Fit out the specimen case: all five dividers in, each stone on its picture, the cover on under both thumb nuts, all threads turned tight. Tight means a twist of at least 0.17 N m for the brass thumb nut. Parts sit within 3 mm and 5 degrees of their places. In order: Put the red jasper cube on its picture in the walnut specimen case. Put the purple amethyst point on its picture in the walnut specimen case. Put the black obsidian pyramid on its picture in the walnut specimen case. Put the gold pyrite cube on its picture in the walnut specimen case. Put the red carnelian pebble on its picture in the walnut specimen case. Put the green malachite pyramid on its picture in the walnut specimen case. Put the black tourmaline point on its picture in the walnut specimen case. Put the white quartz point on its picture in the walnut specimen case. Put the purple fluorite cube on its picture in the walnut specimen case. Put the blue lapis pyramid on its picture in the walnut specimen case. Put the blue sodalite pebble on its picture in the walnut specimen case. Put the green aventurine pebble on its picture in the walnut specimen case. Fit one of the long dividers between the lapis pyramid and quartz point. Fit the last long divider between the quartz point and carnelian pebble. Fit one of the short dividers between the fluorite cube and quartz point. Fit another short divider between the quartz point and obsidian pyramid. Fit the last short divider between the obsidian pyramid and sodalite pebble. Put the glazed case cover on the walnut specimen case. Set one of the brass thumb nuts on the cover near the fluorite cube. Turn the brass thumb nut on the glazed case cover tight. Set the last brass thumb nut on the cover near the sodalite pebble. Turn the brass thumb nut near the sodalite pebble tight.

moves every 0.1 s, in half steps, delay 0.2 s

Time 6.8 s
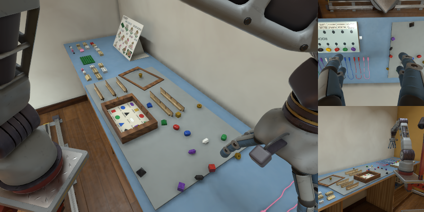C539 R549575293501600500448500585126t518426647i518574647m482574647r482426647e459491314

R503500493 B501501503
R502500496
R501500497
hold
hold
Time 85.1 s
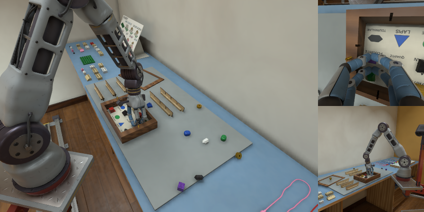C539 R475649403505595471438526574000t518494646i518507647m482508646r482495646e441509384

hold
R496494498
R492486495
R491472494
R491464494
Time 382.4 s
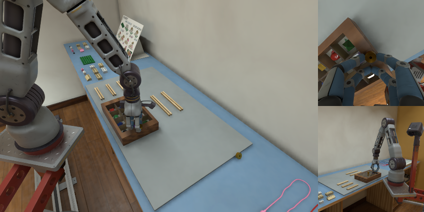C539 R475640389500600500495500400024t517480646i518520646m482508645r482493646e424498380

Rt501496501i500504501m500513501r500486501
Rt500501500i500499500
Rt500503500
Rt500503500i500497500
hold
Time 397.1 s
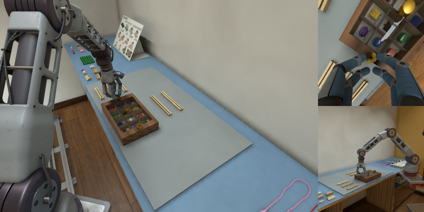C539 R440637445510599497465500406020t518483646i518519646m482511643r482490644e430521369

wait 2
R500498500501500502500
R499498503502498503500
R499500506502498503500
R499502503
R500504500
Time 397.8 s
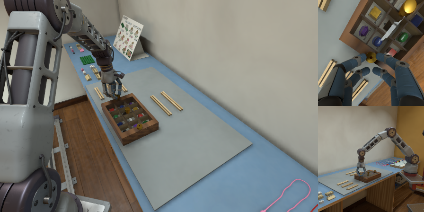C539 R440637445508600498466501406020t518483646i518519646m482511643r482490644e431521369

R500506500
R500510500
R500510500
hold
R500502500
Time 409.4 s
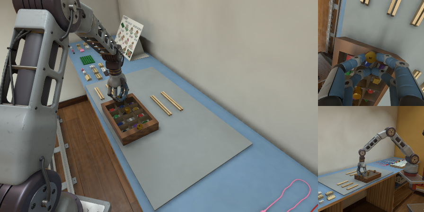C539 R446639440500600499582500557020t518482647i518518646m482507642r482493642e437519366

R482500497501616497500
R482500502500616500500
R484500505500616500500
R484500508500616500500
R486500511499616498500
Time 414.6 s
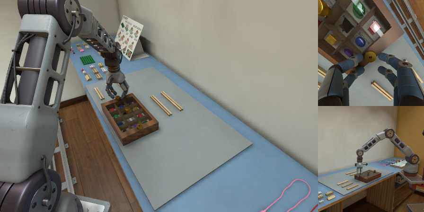C539 R443639448500600500400500493034t518475647i518525647m482525647r482475646e435523371

R486500490501386502500
R490500488501398502500
R491500489500416500500
R496500493500450500500
hold
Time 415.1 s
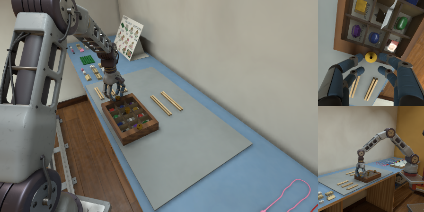C539 R440639445500600500459500409034t518475647i518525647m482525647r482475646e433521369

hold
hold
R501500502500502500500t500504500i500496500m500496500r500503500
R501500502500506500500t500507500i500494500m500495500r500506500
R501500502500508500500t500505500m500495500r500505500
R501500502500514500500t500505500i500494500m500495500r500505500
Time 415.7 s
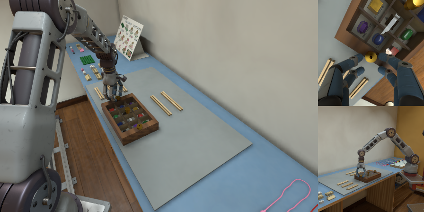C539 R440639445500600500464500407028t518478647i518522647m482522647r482478646e434521369

R502500503500530500500t500505500i500499500m500495500r500505500
R504500507500552500500t500501500i500498499m500499500r500501500
R508500509499580498500t500504498i500492497m500495498r500505498
R514500510499604498500t500508497i500486495m500490496r500509496
R517500508500614500500t500511496i500483494m500487495r500513495
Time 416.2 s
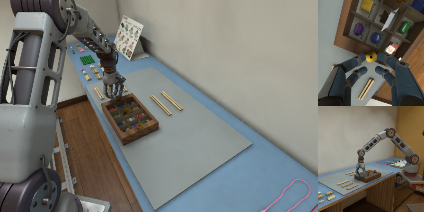C539 R440639446500600500437500422023t518481647i518520647m482517647r482483646e434522370

R518500505500616500500i500484494r500509496
R518500503499616498500t501511496i500483494m500494498r500506498
R518500498499616498500
R517500494500616500500
R515498490500616500500t500511496
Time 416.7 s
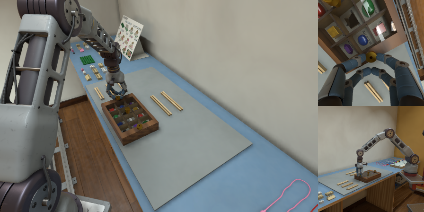C539 R445639448500600500401500516020t518483647i518519646m482506643r482493642e436523371

R513500487499614498500
R510500486499614498500
R507500484499616498500
R504500483499616498500
R498500482500616500500
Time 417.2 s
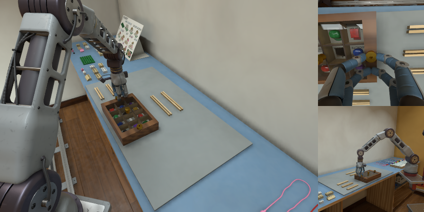C539 R448639445500600500467500594020t518482647i518518646m482506643r482493642e438521369

R497500483500616500500
R493500485499616498500
R489500486499616498500
R486500490500616500500
R484500493500616500500
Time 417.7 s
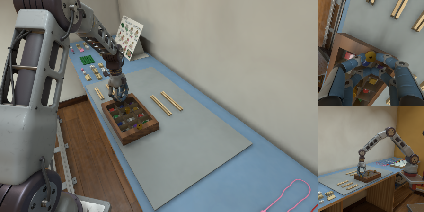C539 R447639440500600500575500566020t518482647i518518646m482506643r482493642e437519366

R482500497499616498500
R481500500499616498500
R483500503499616498500
R484500508499616498500
R486500511500616500500i500485495
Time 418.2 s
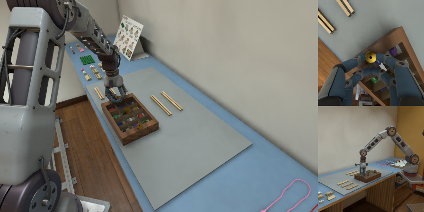C539 R442639439500600500594500465020t518482647i518518646m482506643r482493642e435518366

R488500515500614500500
R492500514499602498500
R496500512499584498500
R500500507500550500500
R501500502500518500500
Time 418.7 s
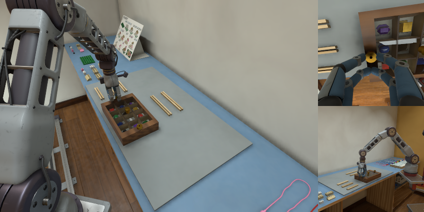C539 R439639442500600500525500403020t518482647i518518647m482506643r482493642e433520368

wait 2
Rt500509497i500488496m500497499r500503499
R500500500t500503499i500496499m500499500r500501500
Rt500499500i500501500m500501500r500499500
hold
Rt500499500i500501500m500501500r500499500
Rm500501500r500499500
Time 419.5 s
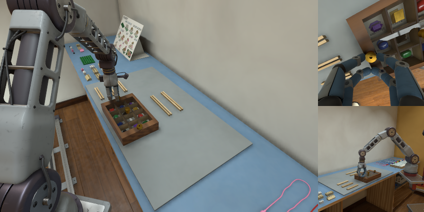C539 R439639443500600500517500402024t518480647i518520647m482508643r482492643e433520368

Rt500497500i500503500m500503500r500497500
Rt500493500i500506500m500511502r500490502
Rm500514503r500487503
Rt500497500i500503500m500513503r500488503
Rr500492502
Rt500501499m500504501r500495501
hold
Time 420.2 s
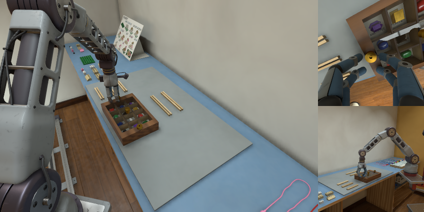C539 R439639443500600500517500402035t518474647i518526647m482522646r482478646e433520368

Rm500502500
hold
Rm500501500
hold
R502500499500496500500
R502500496500472500500
R504498491500442500500
R506498487501414502500
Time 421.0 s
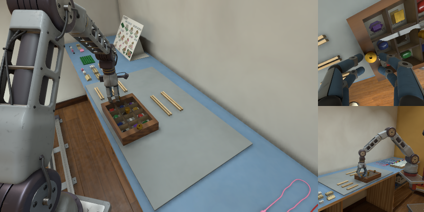C539 R440639442500600500526500403035t518475646i518526647m482525646r482476646e434520368

R510500486501394502500
R513502487500386500500
R515500490500384500500
R517498494501384502500
R518500498501384502500
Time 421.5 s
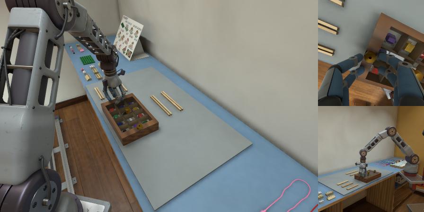C539 R443639439500600500593500465035t518475646i518526647m482525646r482476646e435518366

R518500503501382502500
R518500505500382500500
R515500509500384500500
R513500513501384502500
R510500515501384502500
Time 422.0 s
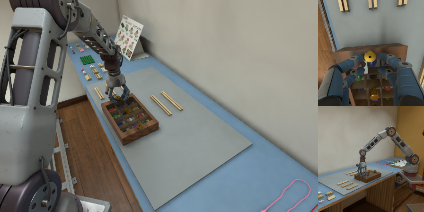C539 R448639440500600500567500574035t518475646i518526647m482525646r482476646e437519366

R506500517500384500500
R503502520500384500500
R500502519501384502500
R495500518501384502500
R491500515500384500500
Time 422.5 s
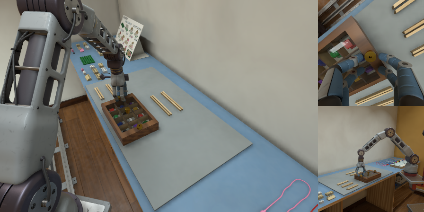C539 R449639445500600500477500597035t518475646i518526647m482525646r482476646e438522369

R487500513500384500500
R486500511501384502500
R484500508501384502500
R483500503500384500500
R481498500500384500500
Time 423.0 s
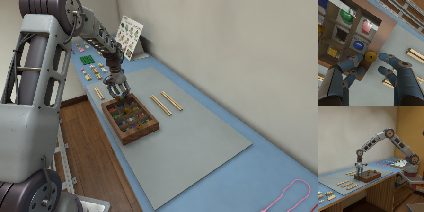C539 R445639448500600500403500525035t518475646i518526647m482525646r482476646e436523371

R482498497501384502500
R483500492501384502500
R485500488501386502500
R490500488500398500500
R494500490500416500500
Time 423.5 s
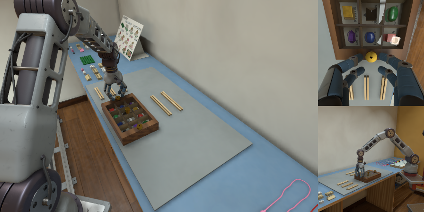C539 R441639446500600500432500427035t518475646i518526647m482525646r482476646e434522370

R496500493500450500500
hold
hold
hold
R500502500500502500500t500503500i500495499m500497500r500503500
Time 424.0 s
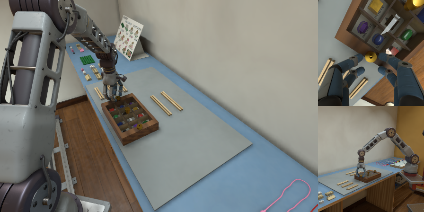C539 R440639445500600500466500406035t518475646i518526647m482525646r482476646e433521369

R500502500500506500500t500506500i500494499m500493500r500506500
R501502502500508500500t500509500i500494499m500494500r500504500
R501500502500514500500t500504500i500495500m500495500r500504500
R502500503500530500500t500504500i500496500m500495500r500504500
R504500507500552500500t500499500i500501500
R508502509500580500500t500502499i500498499m500499499r500501499
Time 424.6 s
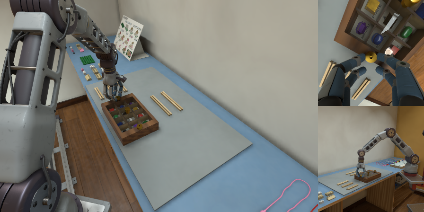C539 R440639446500600500453500412022t518481647i518520647m482518646r482482646e434521369

R512502511500602500500t500506498i500491497m500494498r500505498
R515500509500614500500t500510496i500485495m500489495r500510496
R518500505499616498500t500511496i500484494m500488495r500512495
R518500503499616498500t500511496i500484494
R518500498500616500500m500496499r500505499
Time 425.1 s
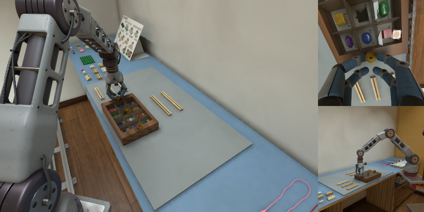C539 R444640448500600500400500494021t518482646i518519646m482506642r482492642e435523371

R517498494500616500500
R515498490499616498500
R511500488499616498500
R510500486500616500500
R507500484500616500500
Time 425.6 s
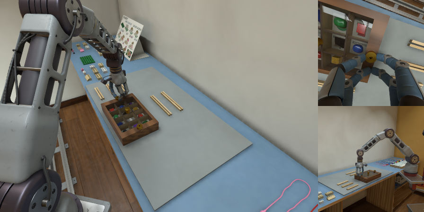C539 R448640446500600500448500585021t518482646i518519646m482506643r482493643e437522370

R504500483499616498500
R498500482499616498500
R497500483500616500500
R492500484500616500500
R489500486499616498500
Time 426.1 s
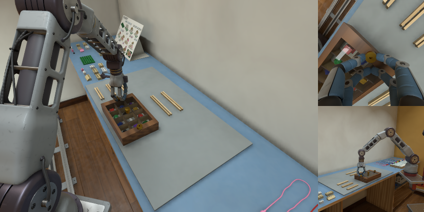C539 R448640441500600500541500591020t518482646i518518646m482506643r482493643e438520367

R486500490499616498500
R484500493500616500500
R483500496500616500500
R483500499500616500500
R483500503499616498500
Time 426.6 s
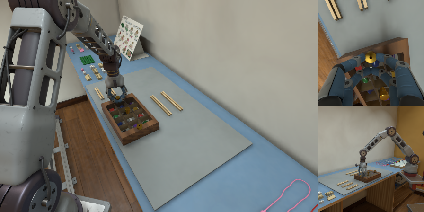C539 R444640439500600500600500497020t518482646i518518646m482506643r482493643e436518366

R484500508499616498500
R486500511500616500500
R487500513500614500500
R492500514499602498500
R496500512499582498500
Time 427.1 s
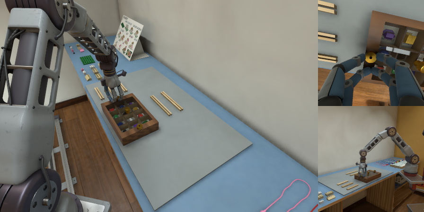C539 R440640441500600500554500416020t518482646i518518646m482506643r482493643e434519367

R497500507500548500500
R499500503500518500500
hold
hold
Rt500508497i499489497m500498499r500502499
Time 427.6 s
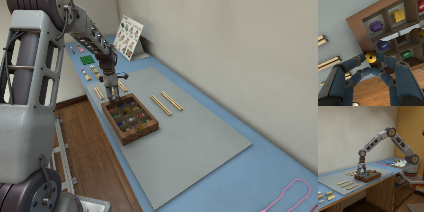C539 R439640443500600500518500402020t518482646i518518646m482506643r482493643e433520368

Rt500503499i500496499m500499500r500501500
R500498500t500499500i500501500m500501500r500499500
hold
Rt500499500m500501500r500499500
Rt500499500i500500499m500501500r500499500
Rt500497500i500503500m500503500r500497500
Rt500494500i500507500m500510502r500490502
Rt500495500m500514503r500487503
Rt500498500i500503500m500513503r500488503
Rm500509502r500492502
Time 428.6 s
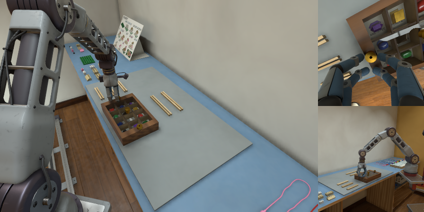C539 R439640443500600500518500402036t518474647i518526646m482518645r482482645e433520368

Ri500498500r500495501
hold
Ri500499500m500502500
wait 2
R502500496500472500500
R504500491501440502500
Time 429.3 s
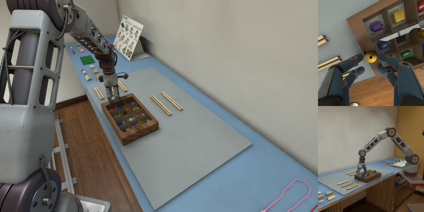C539 R439640443500600500518500402034t518475647i518525646m482525646r482476647e433520368

R506500487501414502500
R510500486500396500500
R513500487500388500500
R514500492501386502500
R516500495501386502500
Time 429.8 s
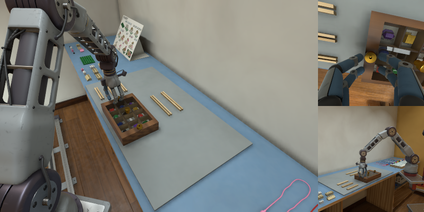C539 R442640440500600500583500445034t518475647i518525646m482525646r482476647e434518366

R518500498500386500500
R517500501500386500500
R517500504500386500500
R515500509501384502500
R513500513501384502500
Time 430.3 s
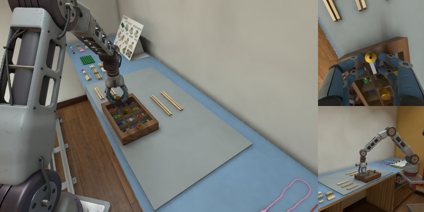C539 R446640440500600500584500555034t518475647i518525646m482525646r482476647e437518366

R511500514500386500500
R507500515500386500500
R503500517500386500500
R499500517501386502500
R496500517501386502500
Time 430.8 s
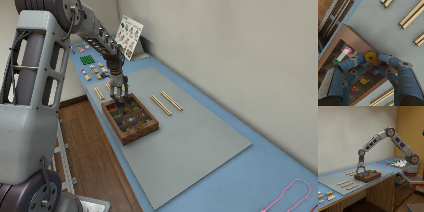C539 R448640443500600500503500600034t518475647i518525646m482525646r482476647e438521368

R493500516500386500500
R490500514500386500500
R487500513500386500500
R485500510501386502500
R483500506501386502500
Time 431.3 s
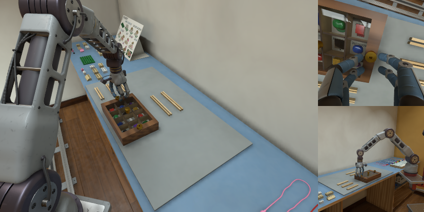C539 R446640447500600500414500551034t518475647i518525646m482525646r482476647e437523370

R482500502500386500500
R482500497500386500500
R484500493501386502500
R485500491501388502500
R488500489500400500500
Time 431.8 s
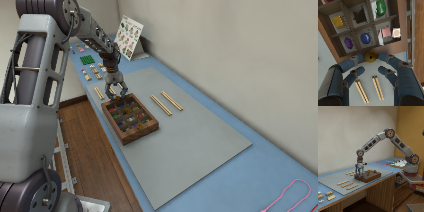C539 R441640447500600500419500441034t518475647i518525646m482525646r482476647e435523370

R492500491500418500500
R497500495500452500500
R498500497500482500500
hold
R500500500
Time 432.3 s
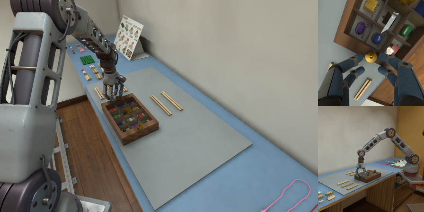C539 R440640445500600500458500409034t518475647i518525646m482525646r482476647e433521369

Rt501502500i500499500m500499500r500502500
Rt501505500i500496500m500496500r500505500
R502502499
Rt500505500i500496500m500496500r500505500
Rt500505500i500496500m500496500r500505500
Rt500505500i500496500m500496500r500505500
Rt499500500i500496500m500496500r500505500
